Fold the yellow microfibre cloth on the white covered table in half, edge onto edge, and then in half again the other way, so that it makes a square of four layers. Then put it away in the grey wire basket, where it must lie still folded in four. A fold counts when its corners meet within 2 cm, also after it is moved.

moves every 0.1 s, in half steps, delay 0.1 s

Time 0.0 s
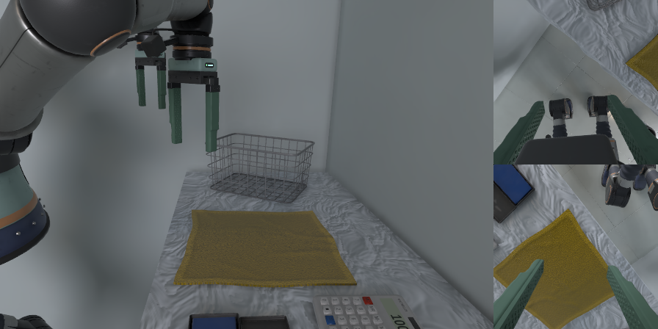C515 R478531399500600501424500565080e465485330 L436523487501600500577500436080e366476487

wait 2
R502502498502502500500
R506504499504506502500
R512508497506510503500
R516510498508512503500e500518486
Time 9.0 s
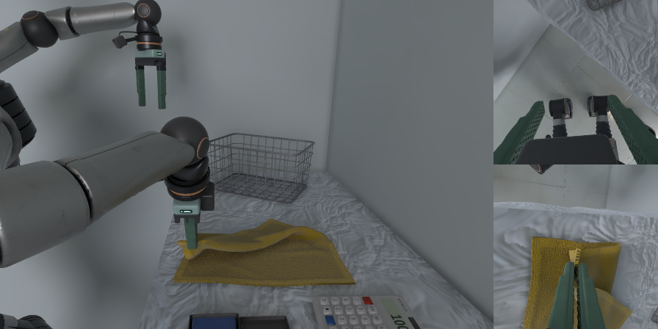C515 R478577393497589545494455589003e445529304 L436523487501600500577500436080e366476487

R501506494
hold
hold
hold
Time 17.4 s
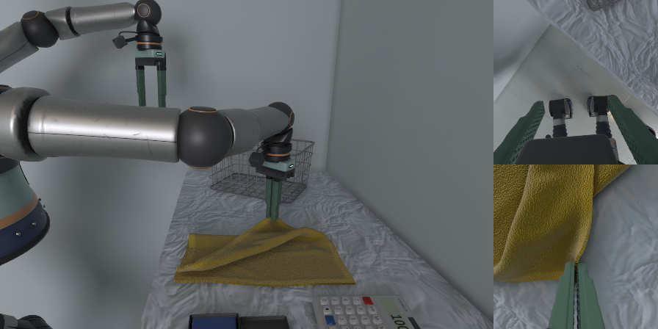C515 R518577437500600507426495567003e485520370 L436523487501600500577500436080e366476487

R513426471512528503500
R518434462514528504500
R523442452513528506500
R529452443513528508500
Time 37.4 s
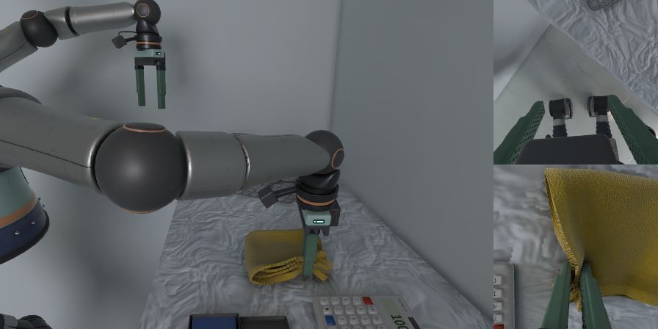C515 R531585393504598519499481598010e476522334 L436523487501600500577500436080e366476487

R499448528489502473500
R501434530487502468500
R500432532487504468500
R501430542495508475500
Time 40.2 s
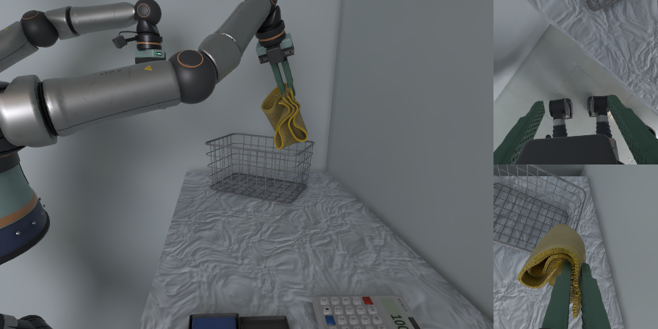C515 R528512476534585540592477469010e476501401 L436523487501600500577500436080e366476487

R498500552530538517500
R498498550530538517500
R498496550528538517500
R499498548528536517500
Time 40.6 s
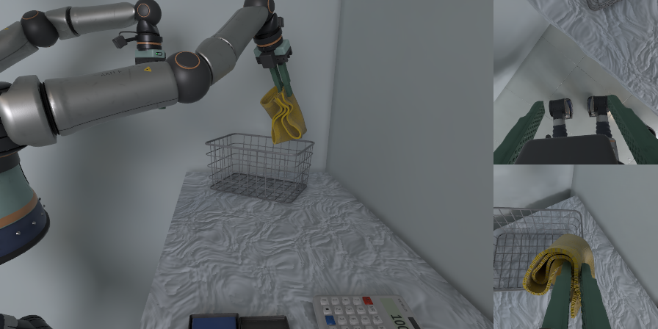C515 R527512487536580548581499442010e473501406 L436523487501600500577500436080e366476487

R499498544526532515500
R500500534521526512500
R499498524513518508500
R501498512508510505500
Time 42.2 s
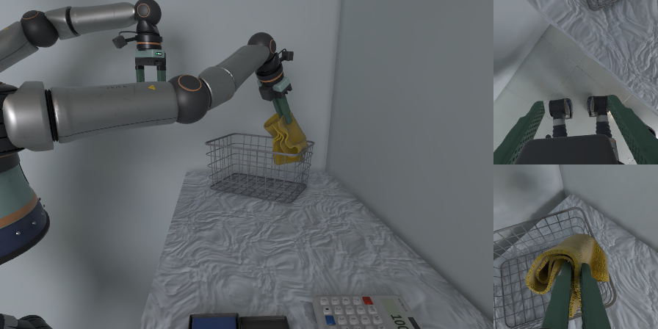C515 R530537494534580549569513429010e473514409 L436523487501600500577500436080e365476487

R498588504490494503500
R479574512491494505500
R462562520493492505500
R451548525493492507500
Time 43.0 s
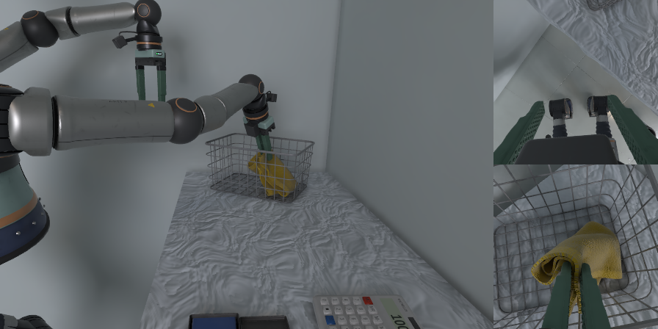C515 R515562502523588541576510436010e468522415 L436523487501600500577500436080e366476487

R453524523493494505500
R460522520495494506500
R466522516495494506500
R468522515493494505500
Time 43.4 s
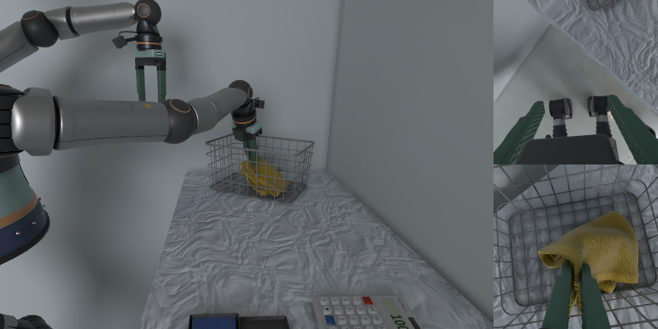C515 R506567506518591538578511438010e464523420 L436523487501600500577500436080e366476487

R472518513494494503500
R485510508498496502500
hold
hold
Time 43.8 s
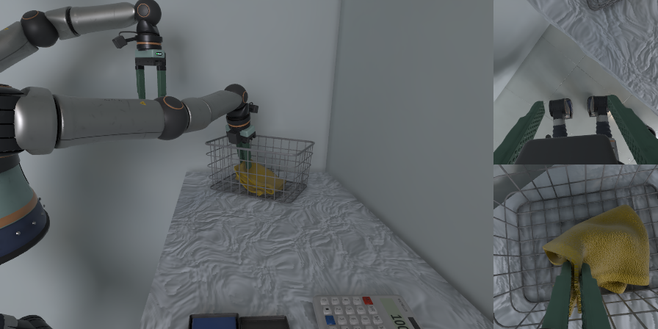C515 R502570508515592536579510440010e460522423 L436523487501600500577500436080e366476487

R500498500500498500538
R500496500500500500500
hold
R500496500
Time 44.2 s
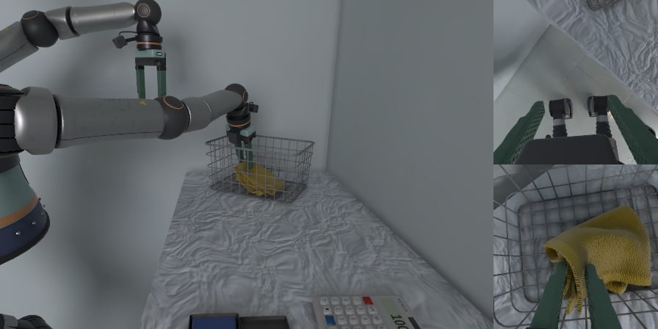C515 R502569508515592536579510440032e460522424 L436523487501600500577500436080e366476487

hold
hold
hold
hold
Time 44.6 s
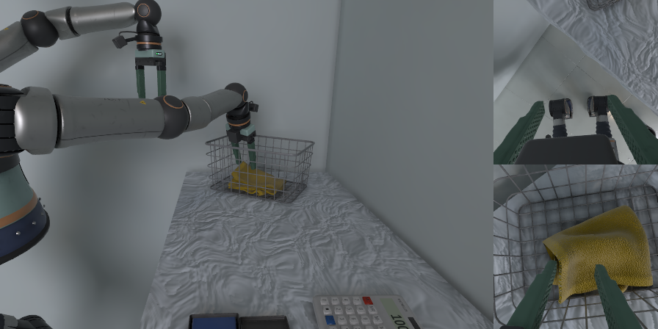C515 R502569508515592536579510440048e460522424 L436523487501600500577500436080e366476487

hold
R498482498
R499462494
R497446492
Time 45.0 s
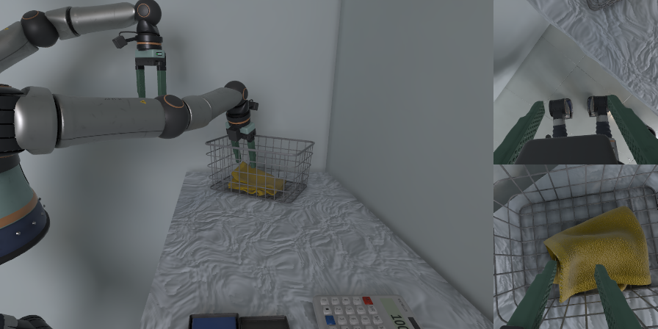C515 R502565508515592536579510440048e462520423 L436523487501600500577500436080e366476487

R495440491500500500506
R495432489
R494426485500500500508e507476491
R492420479e509474489
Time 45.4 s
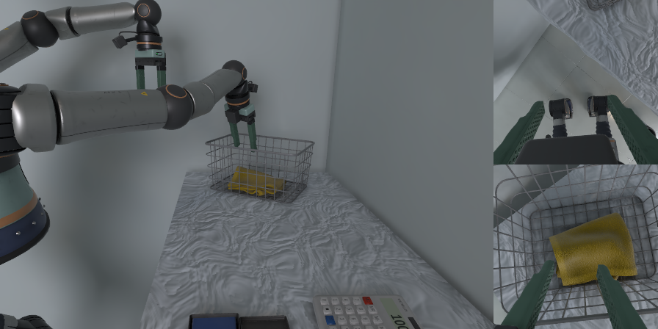C515 R501550505515592536579510440061e464515421 L436523487501600500577500436080e366476487

R490420479500500500503e508472487
R494432483
R495456487500500500500
R497480494
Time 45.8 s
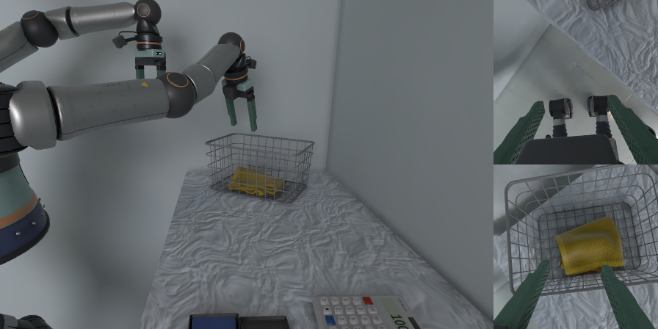C515 R499536501516592537579510440064e465510419 L436523487501600500577500436080e366476487

R500494498
hold
hold
hold
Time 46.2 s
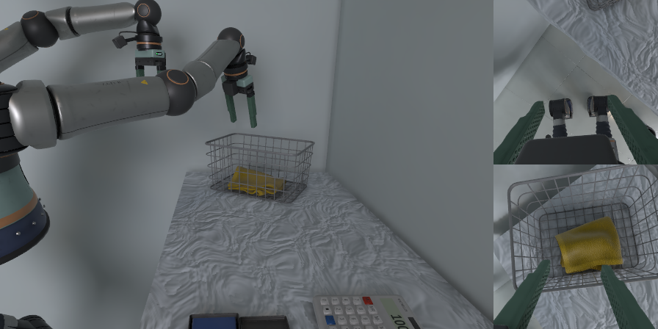C515 R499535501515592537579510440064e465509419 L436523487501600500577500436080e366476487

hold
R498502498502508502500
R498502496504516504496
R499504492503526508500
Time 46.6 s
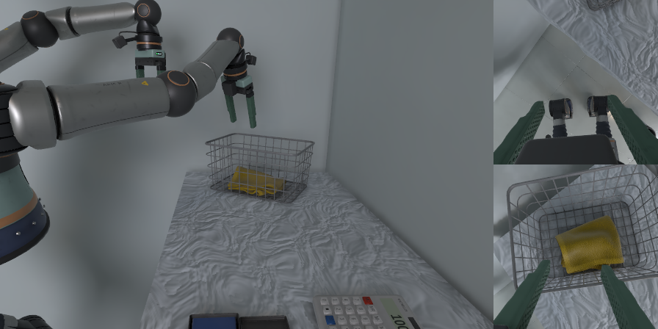C515 R499535501516592537576513436064e466510418 L436523487501600500577500436080e366476487

R497506490503534510493
R495508487505542513500
R496508485506548517496
R496508483506552517500
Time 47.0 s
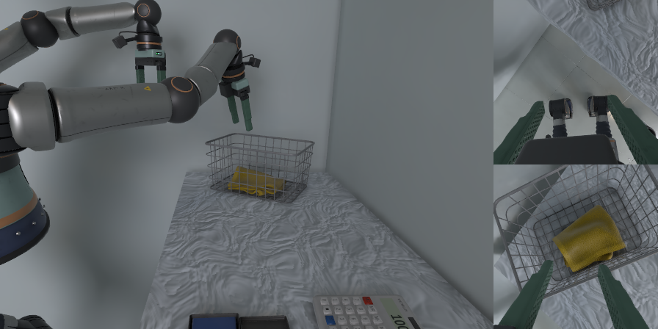C515 R498537498518592535551522417053e468513416 L436523487501600500577500436080e366476487

R494508483506552517496
R494508483506552517500
R496508485506552517496
R495510487504552517500
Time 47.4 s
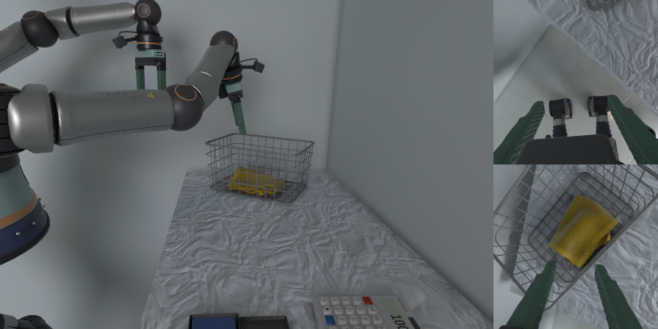C515 R497538494519593532512530405045e469516415 L436523487501600500577500436080e366476487

R495510487504552517497
R495508489506548517500
R497510492506544515500
R499512494503534510500
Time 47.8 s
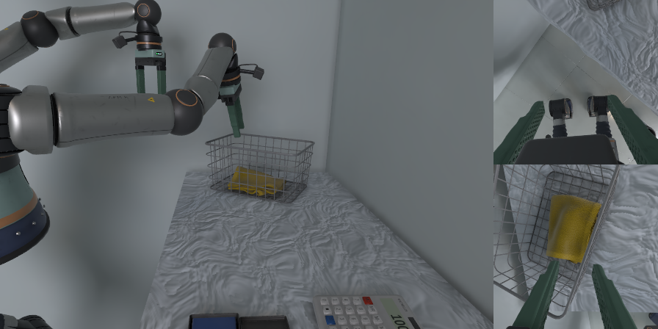C515 R496541492519594528473533409042e469518414 L436523487501600500577500436080e366476487

R498516496501522508500
R502528500502512504500e498522504
R506540505
R507546509
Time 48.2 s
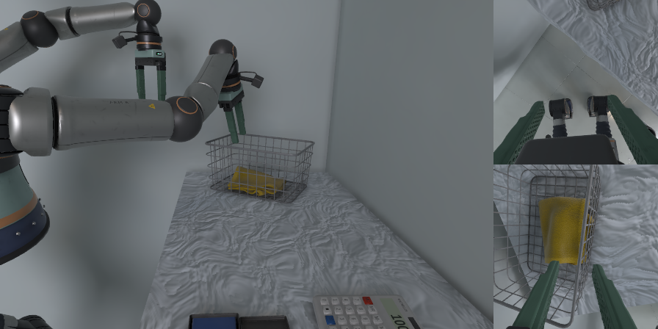C515 R497547492519595527462532413042e469523415 L436523487501600500577500436080e366476487

R509544511
R509542511
R507534511
R503520506
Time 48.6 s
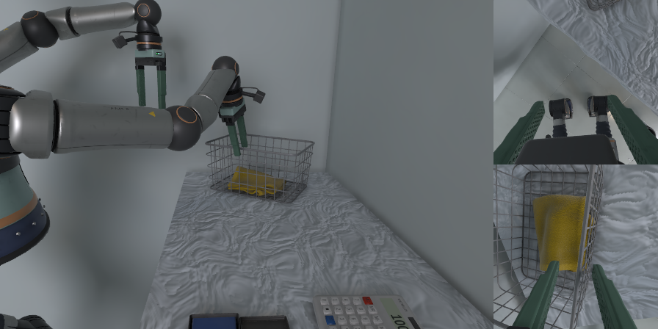C515 R498556494519595527462532413042e468526415 L436523487501600500577500436080e366476487

hold
hold
hold
R500500500500500500460
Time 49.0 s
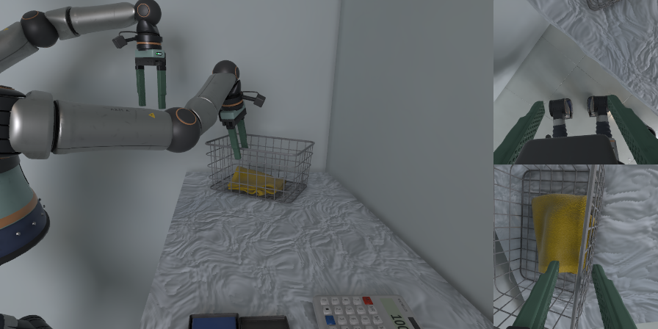C515 R498556495519594527463532413042e468526415 L436523487501600500577500436080e366476487

hold
hold
hold
hold
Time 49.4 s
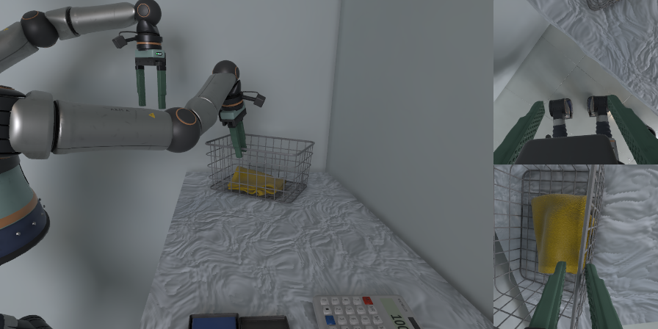C515 R498556494519595527462532413015e468526415 L436523487501600500577500436080e366476487

R502498502
hold
hold
hold
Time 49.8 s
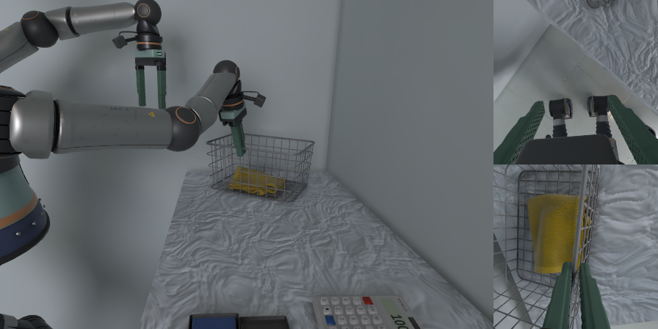C515 R498556495518595526462531413009e468526416 L436523487501600500577500436080e366476487

hold
hold
hold
hold
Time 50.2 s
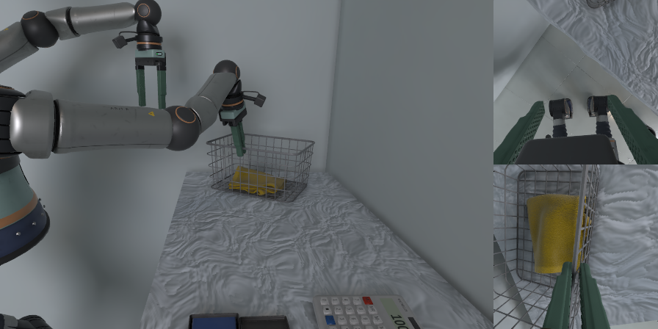C515 R498556495518595525462531413009e467526416 L436523487501600500577500436080e366476487

R500496502
hold
hold
R491496489
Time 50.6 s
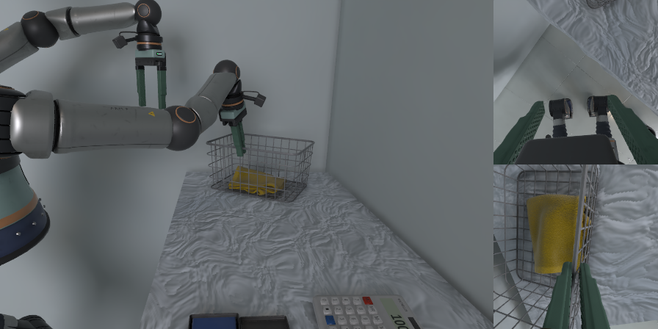C515 R498556494518595525462530413009e467526416 L436523487501600500577500436080e366476487

R481496474
R476496463
R474496461
R472496461
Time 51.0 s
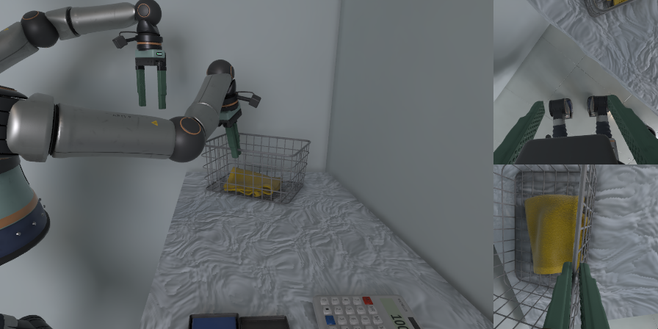C515 R493556487518595526462531413008e471532409 L436523487501600500577500436080e366476487

R472496461e523514456
R472496463e525500455
R472498463e523498454
R474498465e521494460
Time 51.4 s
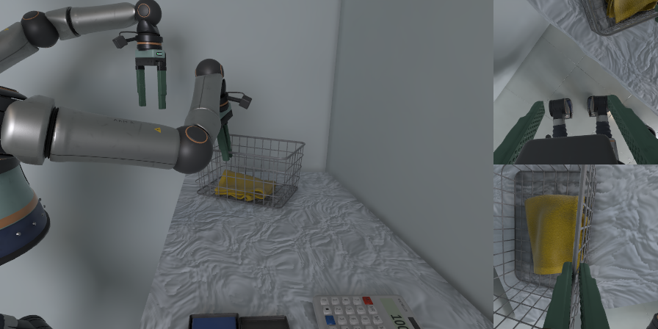C515 R487556479518595526462531413008e476533400 L436523487501600500577500436080e366476487

R479498469e518492464
R488496483
hold
hold
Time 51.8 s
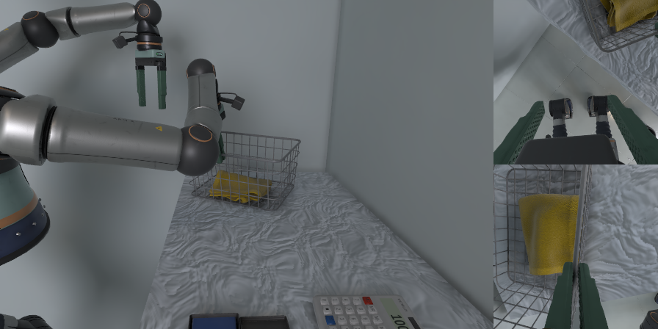C515 R485556475518595525462530413007e478532396 L436523487501600500577500436080e366476487

R500496502
hold
hold
hold
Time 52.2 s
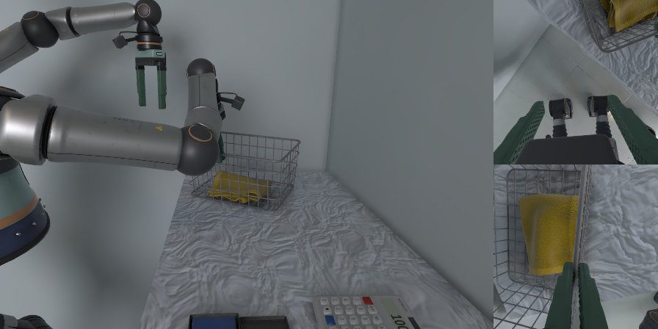C515 R484556475518595525462530413007e478532396 L436523487501600500577500436080e366476487

R500494502
hold
R500494500504500498500
hold
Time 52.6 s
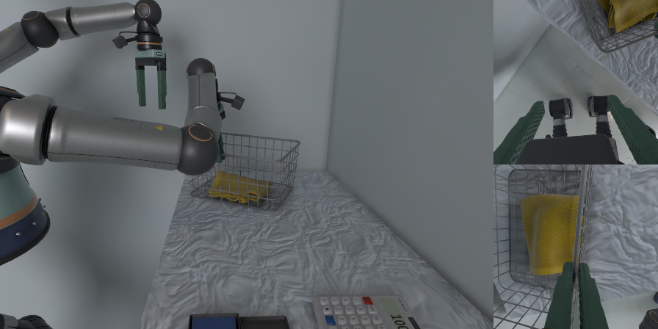C515 R484556475518595525462530412007e478532396 L436523487501600500577500436080e366476487

hold
R500496502504500498529
hold
hold
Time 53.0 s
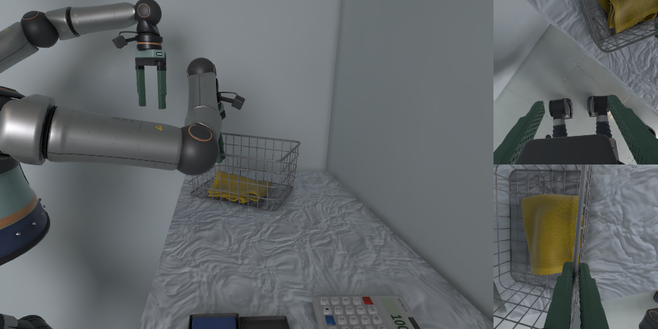C515 R484555475518595526462531413017e478531396 L436523487501600500577500436080e366476487

hold
hold
R500502498
hold
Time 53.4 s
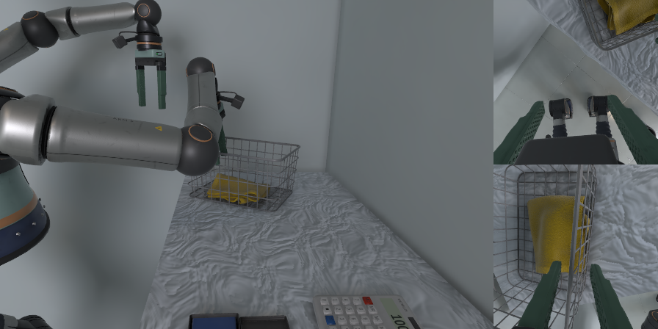C515 R484556475518595527462532413036e479532395 L436523487501600500577500436080e366476487

hold
hold
hold
hold
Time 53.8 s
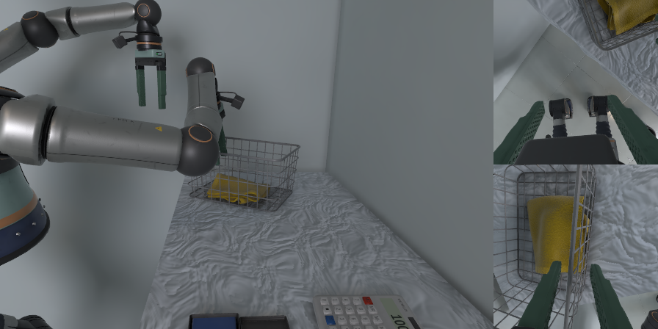C515 R484556475518595527462532413036e479532395 L436523487501600500577500436080e366476487

R500504500
hold
hold
hold
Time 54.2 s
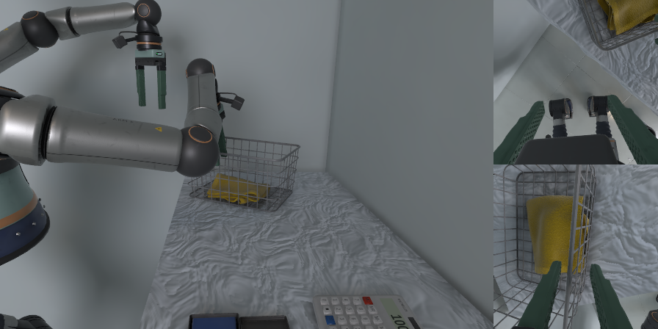C515 R484556475518595527462532413036e479532395 L436523487501600500577500436080e366476487

R497482494e504484496
R493462489500500500504e511460491
R489448489e511448493
R489446491498498500503e509442493
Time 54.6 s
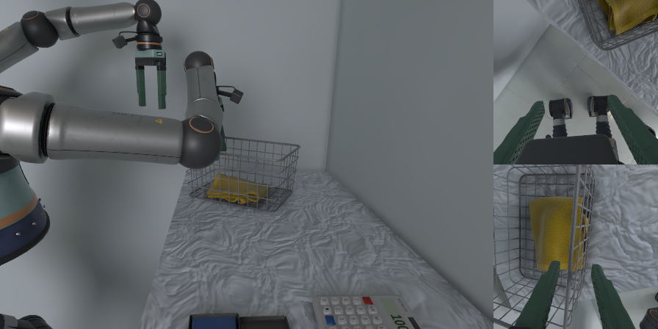C515 R483549473518595527462532413040e480525394 L436523487501600500577500436080e366476487

R492460497494486499500e504450498
R495480506492474497503e502460504
R496494516488460497500
R498498520484450496503
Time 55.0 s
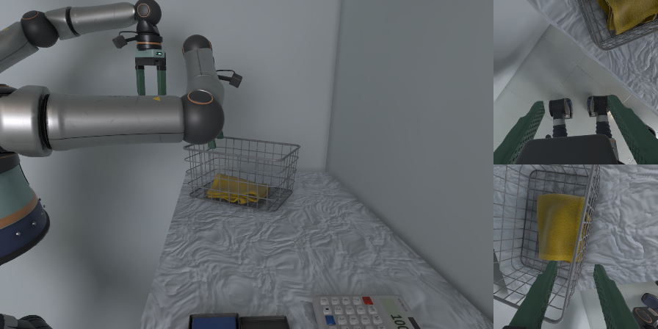C515 R482544474515596524480527406045e480516395 L436523487501600500577500436080e366476487

R499500524482446496500
R499500526482444496504
R499502526482442496500
R499502526482444496503
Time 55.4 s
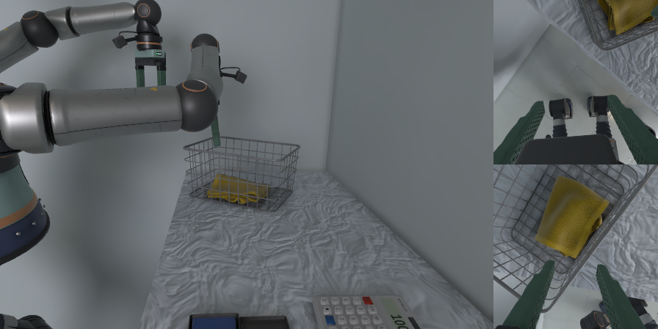C515 R481544479509598516522514403052e476513404 L436523487501600500577500436080e366476487

R501504526482442496500
R501502528482442496503
R501502526482442496500
R501500526483442494504
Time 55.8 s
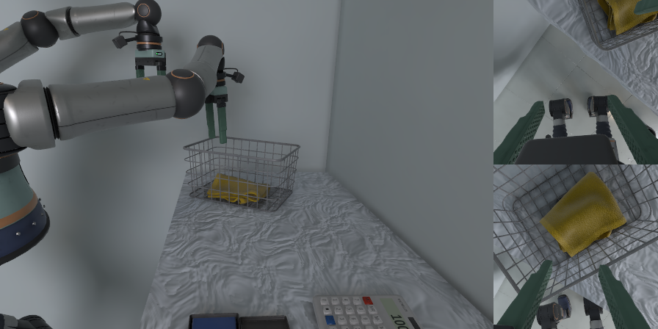C515 R481544485507600506561500421058e468508415 L436523487501600500577500436080e366476487

R503502527483444494500
R501502524484446496500
R502502520486454496500
R504506515488462497508
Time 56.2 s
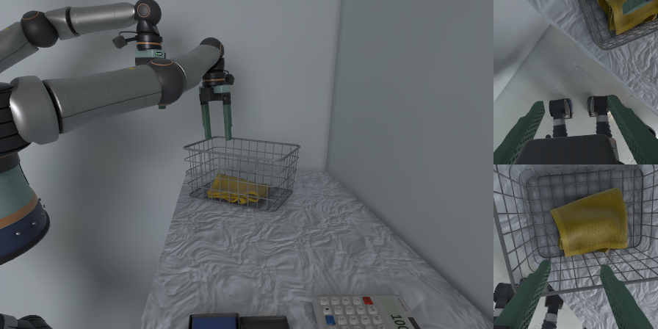C515 R481545490509600497586490451062e456503426 L436523487501600500577500436080e366476487

R503518510494478497500
R501528506
R502522502
R500508502500500500500
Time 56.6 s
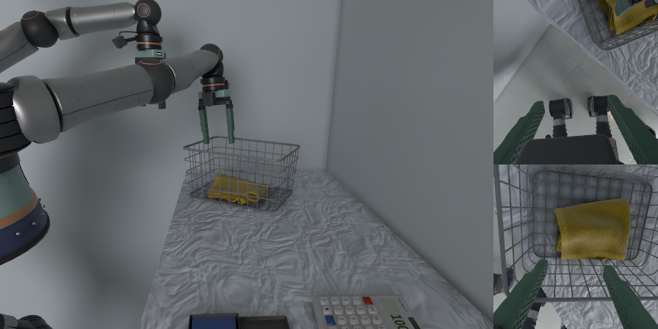C515 R482549492511599495591488460070e453505429 L436523487500600500577500436080e366476487

hold
hold
R500518500498500500500
R500538500496500500503
